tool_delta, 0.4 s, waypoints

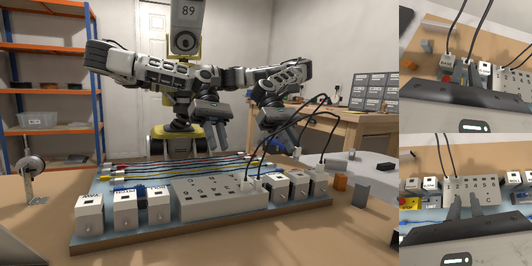R 52 143 501, 21 73 -65, -90 -13 -42, 22. L 247 147 514, 24 64 -73, -95 0 -31, 15. Base. Camera 285, 1 22 97, 100 -3 0

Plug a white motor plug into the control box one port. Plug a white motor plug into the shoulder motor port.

R484564454502483477500 L508510530500500500485
